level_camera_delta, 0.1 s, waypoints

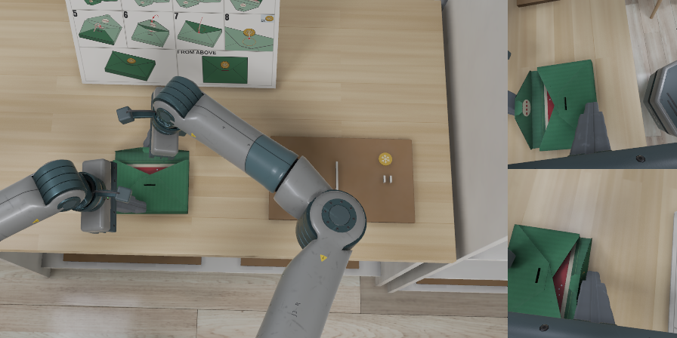R -213 1319 429, -33 94 0, 0 0 100, 0. L -227 1299 291, 34 94 7, 3 6 -100, 0. Base. Camera 1335, 0 96 27, 100 0 0

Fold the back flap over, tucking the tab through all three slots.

R499488491499500500501 L500507500500500500500 B500499500
